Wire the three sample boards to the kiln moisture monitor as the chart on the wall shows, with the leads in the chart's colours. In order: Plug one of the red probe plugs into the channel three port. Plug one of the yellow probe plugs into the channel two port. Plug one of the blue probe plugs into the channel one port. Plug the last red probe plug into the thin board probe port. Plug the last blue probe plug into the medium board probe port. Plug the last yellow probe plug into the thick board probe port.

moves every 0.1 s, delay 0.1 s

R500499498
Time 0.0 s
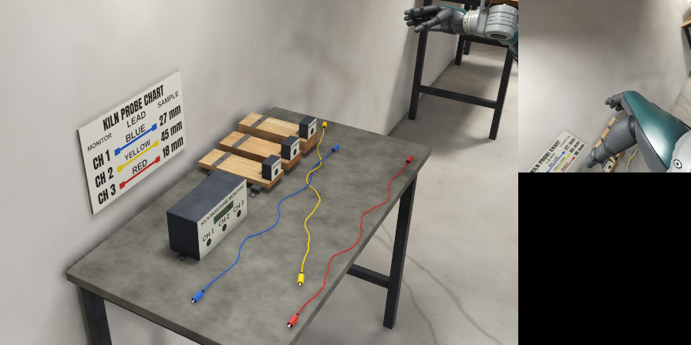C532 R599646667403523497497500600096t515488623i521606624m504606625r487607622l472604602e695686684

Rm500498500
Ri498500500m500481499r500489501l500498501
Ri496500500m500456485r500458494l502476507
Ri495500500m502445462r502437467l506446496
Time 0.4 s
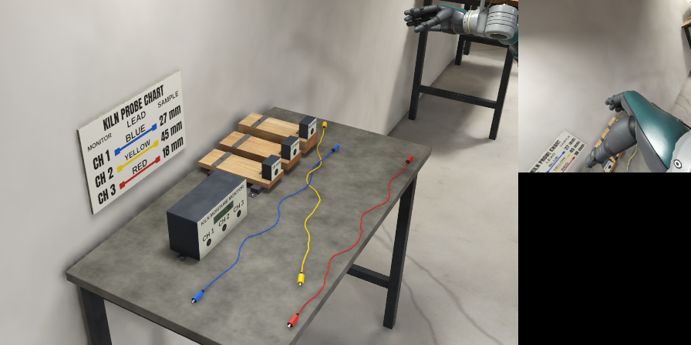C532 R598646667403523497497500600096t515488623i520606624m504593625r487599622l472602604e696685684

Rm502460457r503451448l507440468
Ri498500500m502484470l505463455
Rl501490466
Rm500499494l500500486
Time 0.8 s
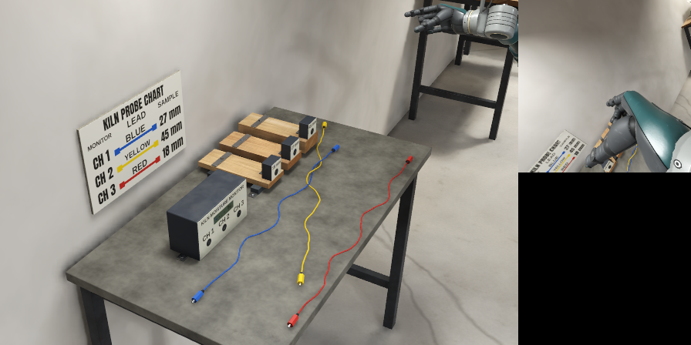C532 R598646667403523497497500600072t515488623i516605624m506544580r490540572l479538570e696685684

Rm500500495r500500495l500501494
B503501500
B512504499
B524508498
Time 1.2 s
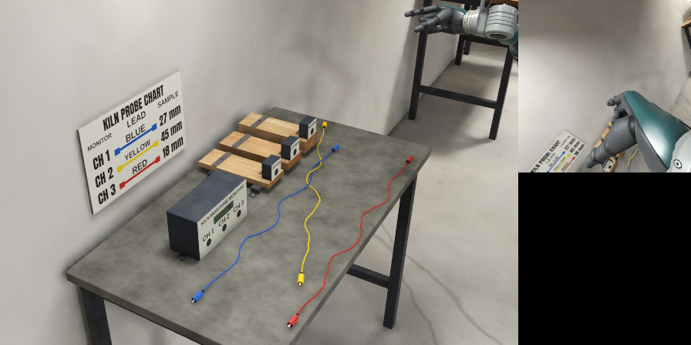C532 R598646667403523497497500600072t515488623i515606624m506544574r490540567l478539560e695685684

B536511497
R494501498 B545514497
B551516496
B554516496
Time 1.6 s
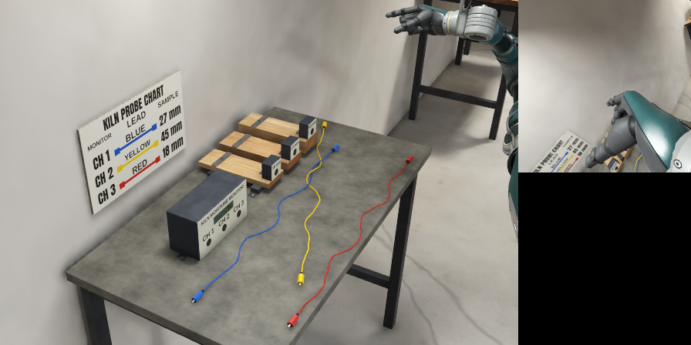C532 R585646665403523498498500600072t515488623i515606624m506544574r490540566l479539560e682685681

B553516496
B549515496
B543514496
B535511497
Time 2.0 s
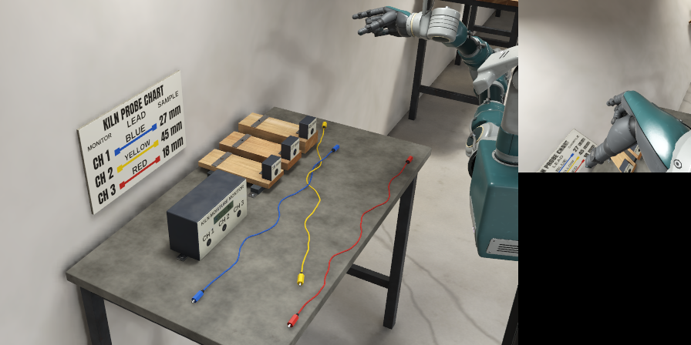C532 R562646663403523499499500600072t515488623i515606624m506544574r490540566l479539560e660686678

B524507498
B512503499
hold
hold
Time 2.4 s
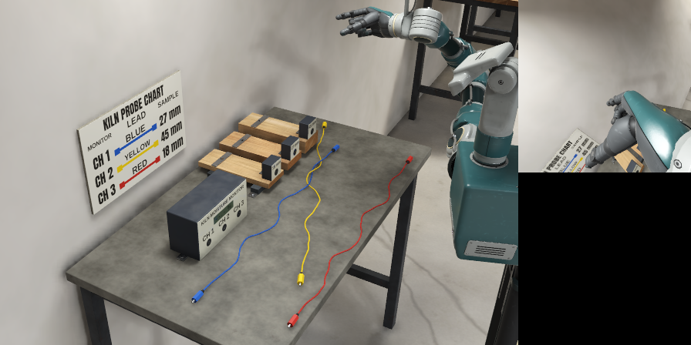C532 R551646662403523500500500600072t515488623i515606624m506544574r490540566l479539560e649686677

hold
hold
hold
hold
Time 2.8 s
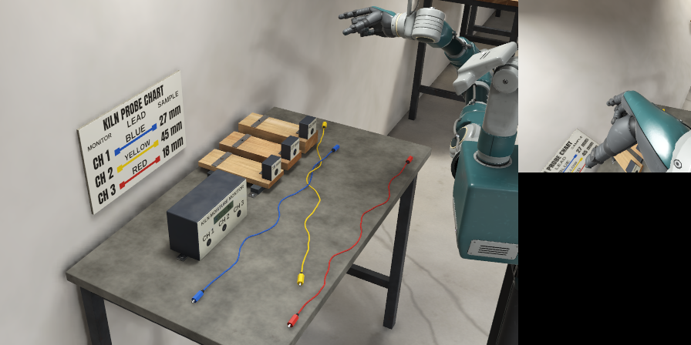C532 R552646662403523500500500600072t515488623i515606624m506544574r490540566l479539560e650685677

hold
hold
hold
R500499498501500500500
R498498499502499501500
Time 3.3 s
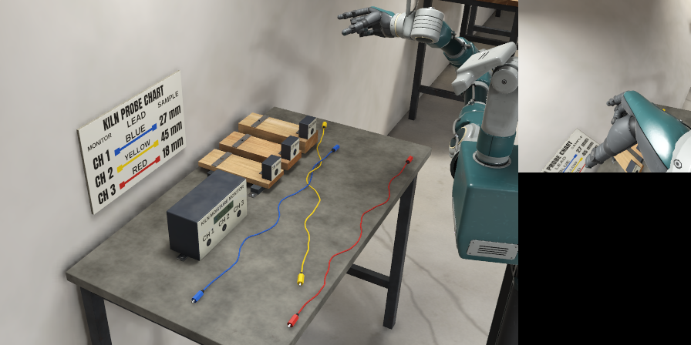C532 R552646662403523500500500600072t515488623i515606624m506544574r490540566l479539560e649685677

R495496500505498502500
R493494502507497503500
R491493502510496503500
R489491501513495504500e493517504
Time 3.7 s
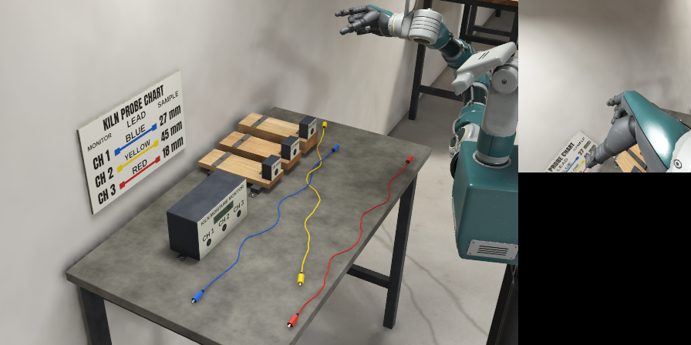C532 R550644663402521499497493600072t515488623i515606624m506544574r490540566l479539560e648688677

R487490500516495505500
R485488499518495506500
R483488497522495506500
R482488493526495506500
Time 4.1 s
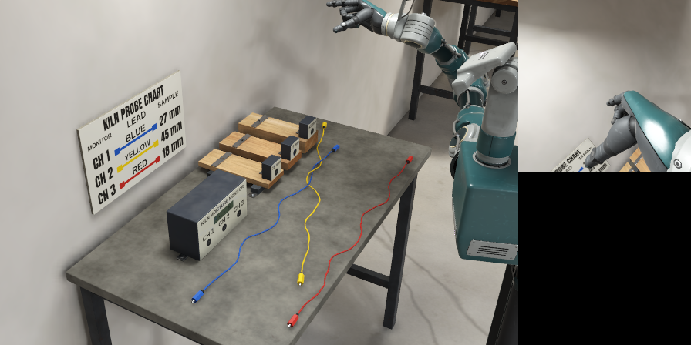C532 R544640664401515496491471595072t515488623i515606624m506544574r490540566l479539560e645694679

R482488489529495507500
R481488483532496508500e470533505
R480489476536497509500e463535503
R478489465540498510500e461532501
